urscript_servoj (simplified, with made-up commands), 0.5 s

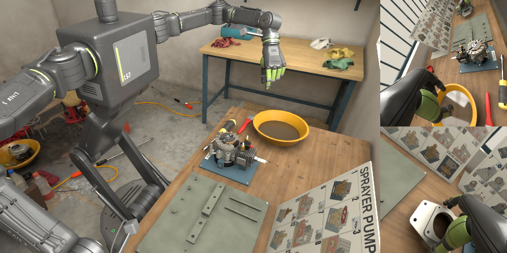R joints 87 76 -117 80 92 -25 6, 491 -509 856, -3 2 -100, 100 0 -3, 96, tips 15 -12 123, 24 106 124, 6 106 125, -10 41 66, -22 39 60. L joints 97 66 -94 96 113 -61 -34, 493 272 1048, 0 1 -100, -50 86 1, 19, tips 15 -23 124, 15 -71 126, 6 -43 74, -10 -40 66, -21 -39 60. Torso joints 453. Base. Camera 647 -603 1476, -39 70 -60, 88 47 -2
right: servoj([1.5245, 1.3245, -2.0483, 1.4021, 1.6132, -0.4336, 0.0966])
right: rq_move(0)
right: set_thumb([0.015, -0.012, 0.123])
right: set_index([0.024, 0.106, 0.124])
right: set_middle([0.006, 0.106, 0.125])
right: set_ring([-0.010, 0.041, 0.066])
right: set_little([-0.022, 0.039, 0.060])
left: servoj([1.7004, 1.1434, -1.6362, 1.6743, 1.9673, -1.0646, -0.5928])
left: rq_move(204)
left: set_thumb([0.015, -0.023, 0.124])
left: set_index([0.015, -0.071, 0.126])
left: set_middle([0.006, -0.043, 0.074])
left: set_ring([-0.010, -0.040, 0.066])
left: set_little([-0.021, -0.039, 0.060])
set_torso([0.453])
set_base([0.000, 0.000, 0.0000])

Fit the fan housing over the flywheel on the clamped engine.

right: servoj([1.4837, 1.3036, -2.0460, 1.3628, 1.6534, -0.4000, 0.0648])
right: set_index([0.023, 0.105, 0.125])
right: set_middle([0.006, 0.101, 0.125])
right: set_little([-0.021, 0.039, 0.059])
left: set_little([-0.021, -0.039, 0.059])
set_base([0.000, 0.000, 0.0003])
